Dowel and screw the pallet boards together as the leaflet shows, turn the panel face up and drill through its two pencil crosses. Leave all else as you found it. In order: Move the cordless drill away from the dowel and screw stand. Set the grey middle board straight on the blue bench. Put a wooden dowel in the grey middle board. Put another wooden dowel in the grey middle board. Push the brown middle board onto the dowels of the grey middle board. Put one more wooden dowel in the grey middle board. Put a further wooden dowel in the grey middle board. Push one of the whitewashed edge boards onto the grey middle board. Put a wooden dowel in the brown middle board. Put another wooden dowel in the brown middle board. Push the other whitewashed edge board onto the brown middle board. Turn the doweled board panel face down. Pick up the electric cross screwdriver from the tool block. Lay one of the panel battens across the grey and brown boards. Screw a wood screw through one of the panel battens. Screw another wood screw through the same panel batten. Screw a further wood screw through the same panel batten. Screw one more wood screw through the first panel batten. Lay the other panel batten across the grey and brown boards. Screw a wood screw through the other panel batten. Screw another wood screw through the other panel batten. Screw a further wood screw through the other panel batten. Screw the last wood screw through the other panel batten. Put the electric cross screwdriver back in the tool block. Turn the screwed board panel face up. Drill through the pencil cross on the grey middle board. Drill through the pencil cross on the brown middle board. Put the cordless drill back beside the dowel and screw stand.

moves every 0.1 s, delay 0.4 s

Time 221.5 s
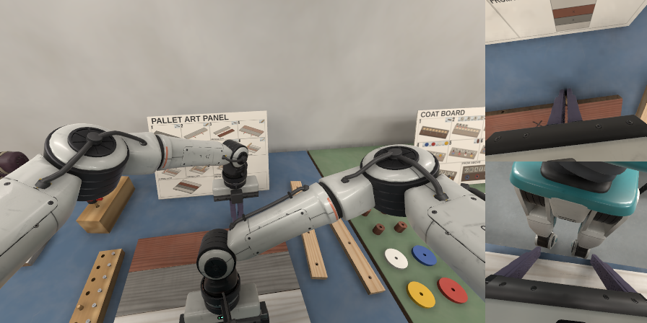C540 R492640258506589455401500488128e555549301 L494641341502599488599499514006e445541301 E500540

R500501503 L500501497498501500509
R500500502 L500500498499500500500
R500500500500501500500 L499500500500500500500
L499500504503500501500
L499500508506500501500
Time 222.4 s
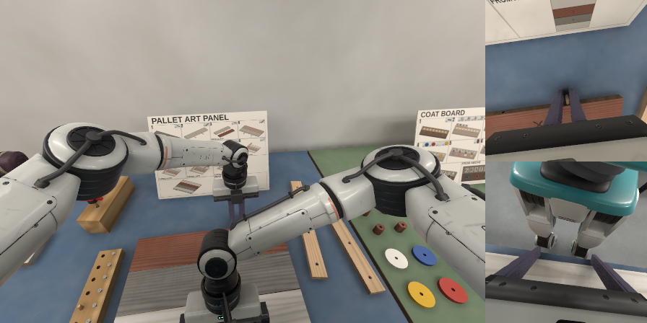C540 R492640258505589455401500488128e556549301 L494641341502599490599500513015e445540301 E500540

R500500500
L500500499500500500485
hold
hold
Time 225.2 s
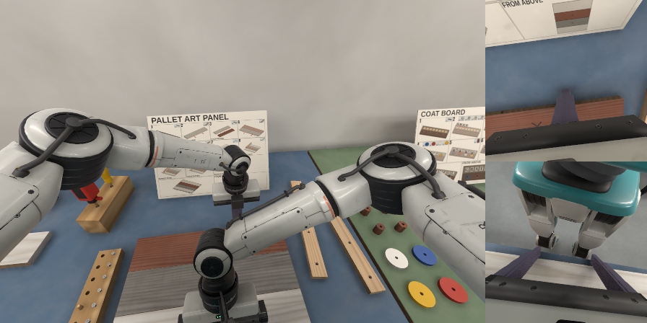C540 R492640258508589455401501486128e554548301 L494641341500600500599500514000e441536302 E500540

R473500493 L499475501501502496500
R472500495 L497480501502503493500
R475500498 L496486502503505488500e468487498
R480500499 L497490503504506485500e461495496
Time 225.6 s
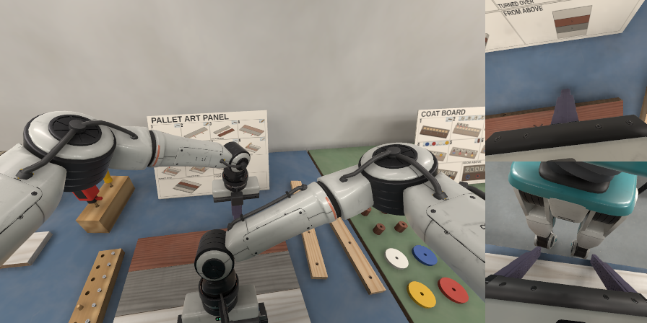C540 R490639257505589455401500488128e553548300 L494639343500600500599500512000e442536302 E500540

R489500500 L497491503504506484500e459502494
L497491502505506484500
L497491502506505484500
R500500500 L497491502506505483500
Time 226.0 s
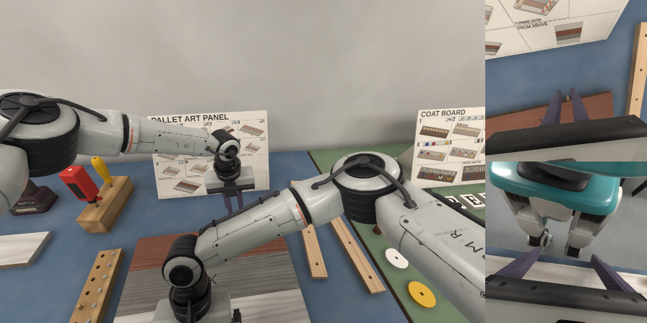C540 R478639255506589455401500488128e542551299 L493630344511599503599488507022e432529301 E500540

L497491502506505483500
L497491501507504484500
L498490501508503485500
L499490501508503485500
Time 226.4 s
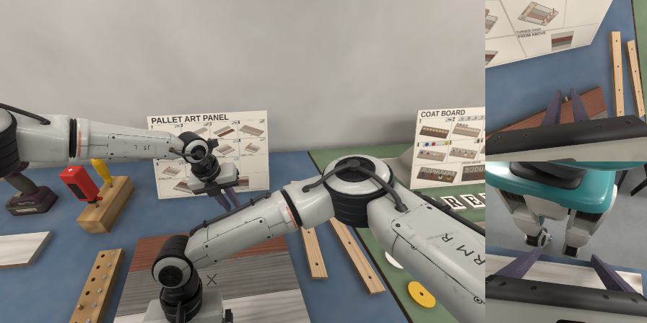C540 R475640255506589455401500488128e540552298 L491626345535593509593465497022e414531298 E500540

L499491500508504484500
L498492499509503484500
L497491499510502485500
L498491498511502486500
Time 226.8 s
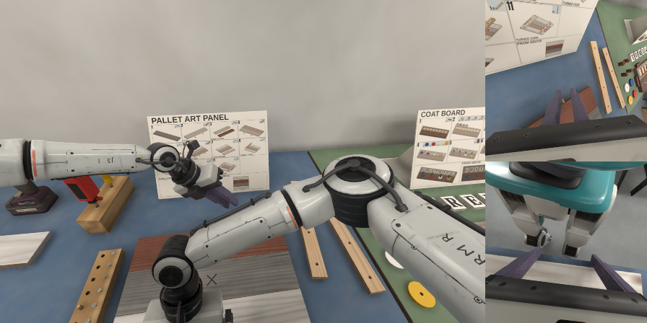C540 R475640255505589455401500488128e540552298 L490621346558580515582444486022e398538291 E500540

L497492496512502486500
L496493494513502487500
L494494493514501488500
L492494491514501489500
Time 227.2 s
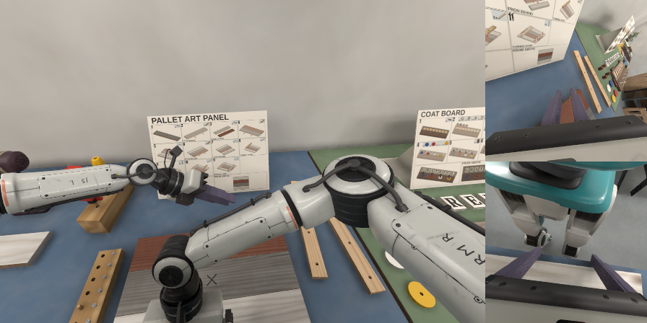C540 R475640255505589455401500488128e540552298 L490617345575562522566429474022e387550282 E500540

L488495488515502490500
L485496485516502491500
L480498481516502492500
L475498478517502494500
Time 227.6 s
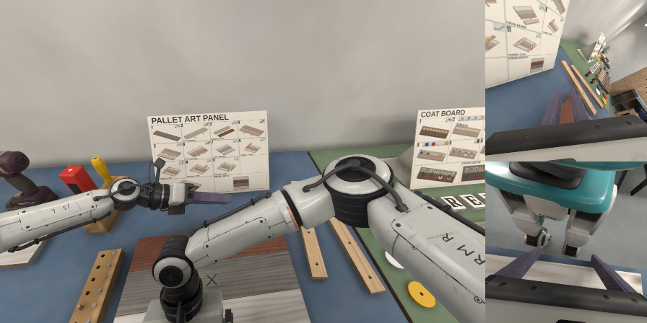C540 R475640255505589455401500488128e540552298 L488614343586541530551425458022e381565269 E500540

L470499474518502496500
L466501471517503498500
L463502470516504499500
L461503470515504500500
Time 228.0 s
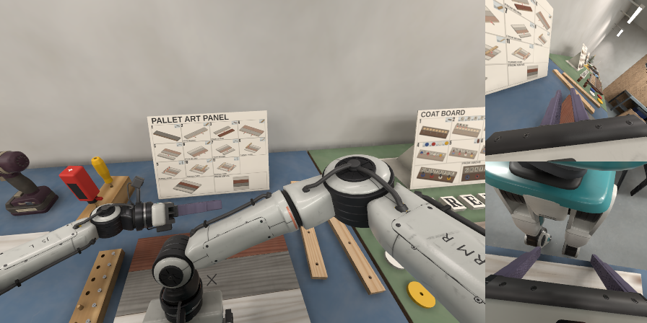C540 R475640255505589455401500488128e540552298 L480612337591522535540431440022e378577253 E500540

L459503470514505502500
L459503469513505503500e488483481
L459504469512505503500e488481484
L458505469511505503500e490482487
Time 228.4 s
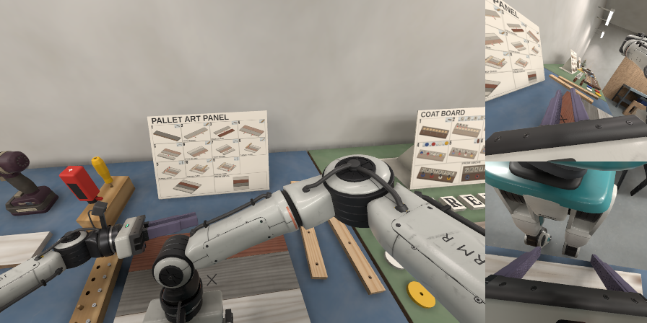C540 R475640255505589455401500488128e540552298 L465612325593509536535447423022e374579236 E500540

R500500500 L458505470511506504500e492482490
L458504470510506504500e493483492
L457505470509506504500e493483496
L457505470509507504500e495485497
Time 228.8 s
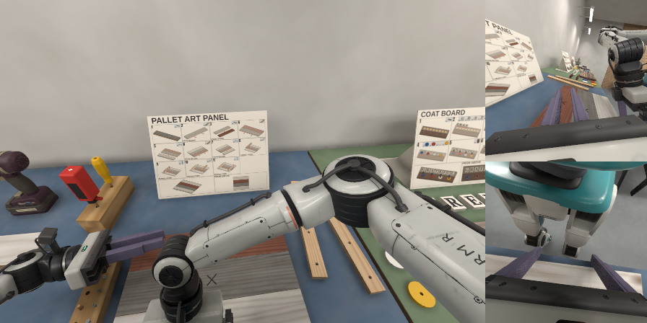C540 R475639255505589455401500488128e540552298 L447613311595506532532466412022e368571226 E500540

L457505470508507505500
L458506471507507505500
L459506471507507505500
L462508474507506504500
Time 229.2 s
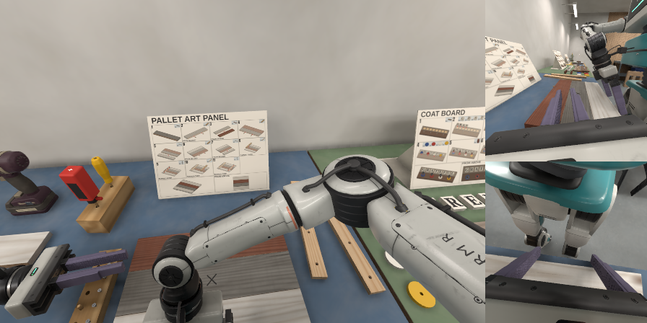C540 R475640255505589455401500488128e540552298 L428615298596508525526482405022e365563223 E500540

L475515482504504503500
L489521491501503501500
L497515496
hold
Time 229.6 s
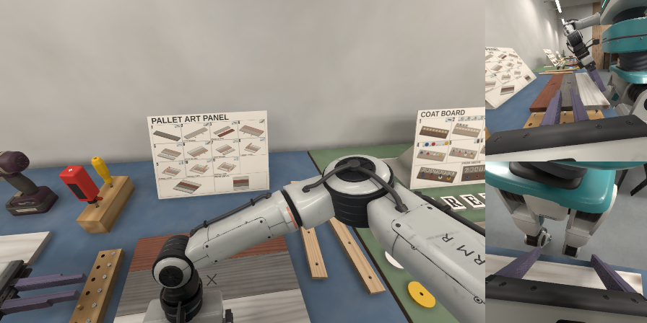C540 R475640255505589455401500488128e540552298 L409617286598513518518496402022e363558222 E500540

hold
L501500500500500501500
hold
hold
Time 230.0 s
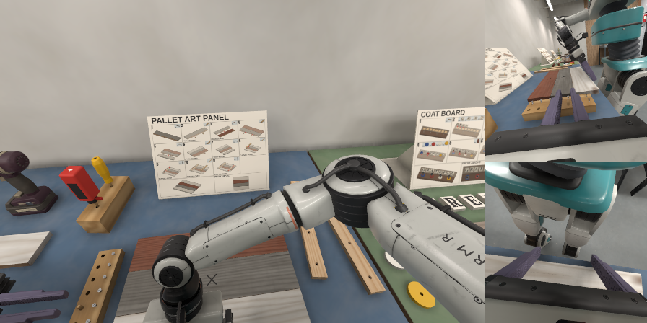C540 R475640255505589455401500488128e540552298 L402623281598514514514501401022e366565223 E500540

L507507501
L513514503500500499500
L513515502
L509513502
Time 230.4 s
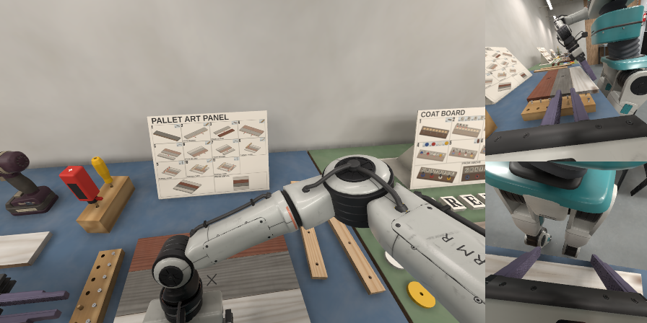C540 R475640255505589455401500488128e540552298 L402623281598515514514501401022e365565222 E500540

L505511501499500500500
L502508500
L500504500
hold
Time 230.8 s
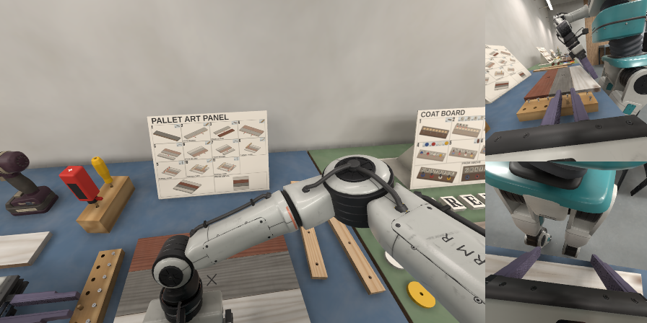C540 R475640255505589455401500488128e540552298 L406628282598514514514501401022e367569223 E500540

hold
L500500500500500500478
hold
hold
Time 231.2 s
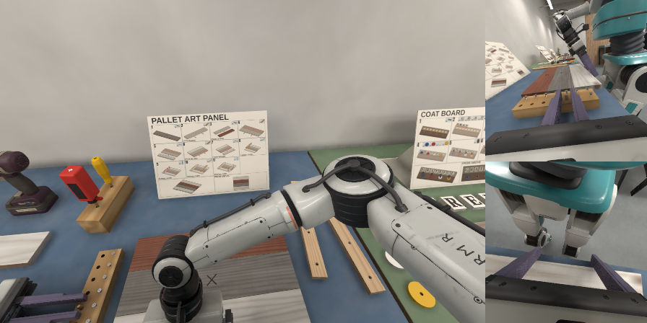C540 R475640255505589455401500488128e540552298 L407631282598514514514500401022e369572224 E500540

hold
hold
hold
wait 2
L500494500
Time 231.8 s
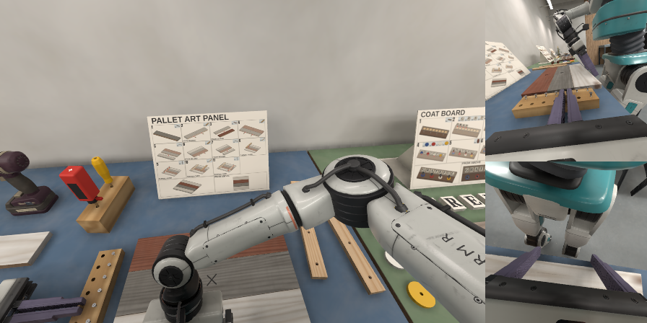C540 R475640255505589455401500488128e540552298 L407632282598514514514500401006e369573224 E500540

L500486500
L500478500
L503474504499500500500
L514479516494499501500
L526488528488498501500
L532494535485497502500
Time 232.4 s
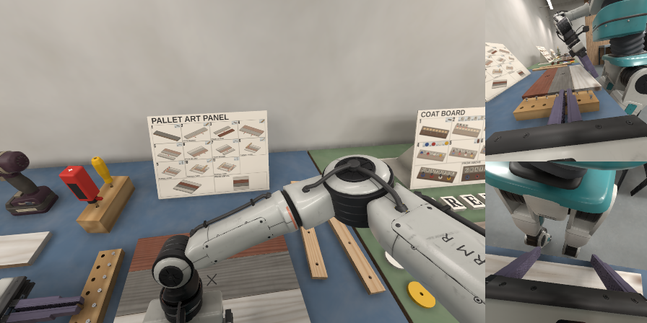C540 R475640255505589455401500488128e540552298 L407629282598514514514500401006e368570223 E500540

L534497537484497503500
L533497537484496505500
L532496536484496506500
L530496534484495507500
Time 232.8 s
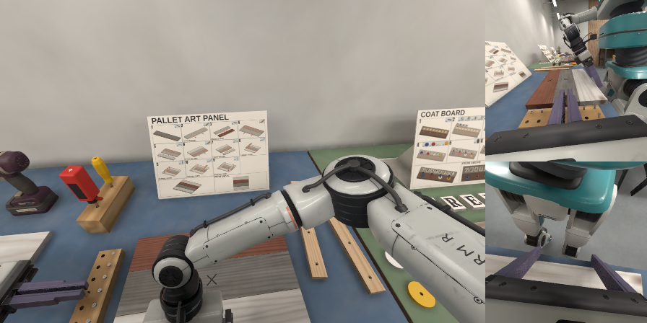C540 R475640255505589455401500488128e540552298 L413620289598517513515490402006e364562223 E500540

L528496531485495509500
L524495527486494510500
L522495524487493510500
L519496521488492511500
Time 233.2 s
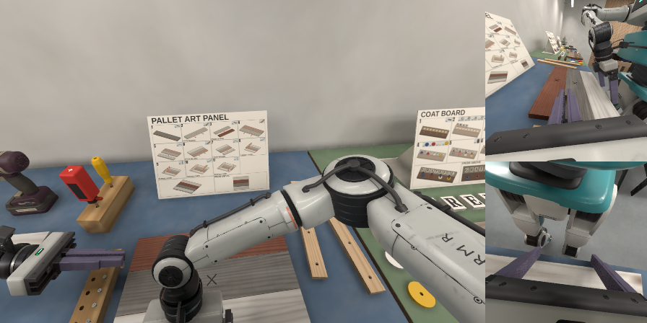C540 R475640255506589455401500488128e540552298 L426618302596525513520470407006e366565230 E500540

L516496518488492512500
L514495516489492512500
L513496514490492511500
L511497512490491511500
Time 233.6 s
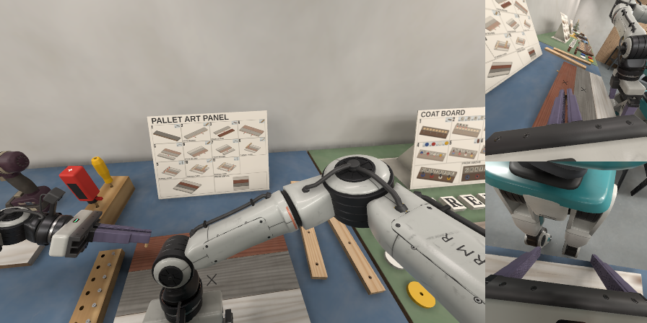C540 R475640255506589455401500488128e540552298 L438616315591540512532454417006e367565237 E500540

L509497510490490512500
L509498509490490513500
L508499508490491512500
L508500508491490512500
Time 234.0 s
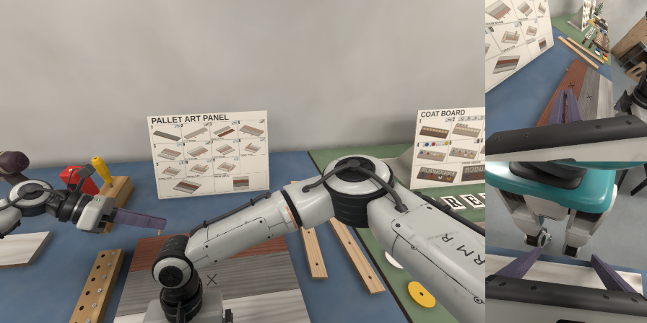C540 R475640255506589455401500488128e540552298 L446614324579560514552447432006e368563245 E500540

L507501507491490512500
L507502507491490512500
L507503507491490512500
L508505506491490512500
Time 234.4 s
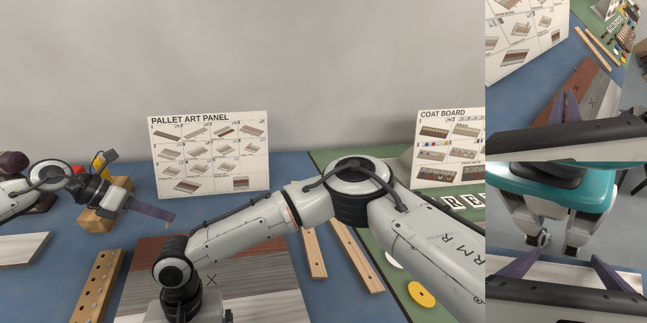C540 R475640255506589455401500488128e540552298 L450614328564575514570450449006e370562253 E500540

L508506506491490512500
L509507506491490512500
L510508507492490512500
L510509507492490512500
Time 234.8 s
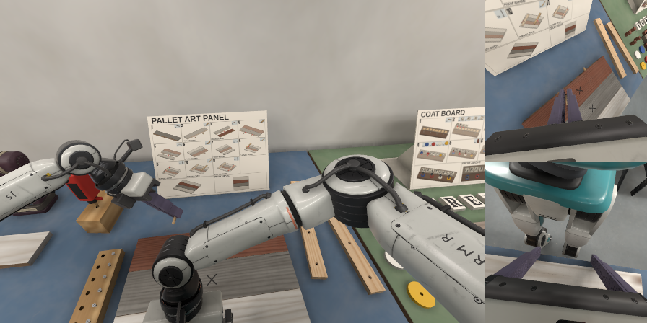C540 R475640255506589455401500488128e540552298 L453614331549586512583457465006e376562264 E500540

L511510508491490512500
L511511508491490512500
L512512507491491512500
L511513507492491511500
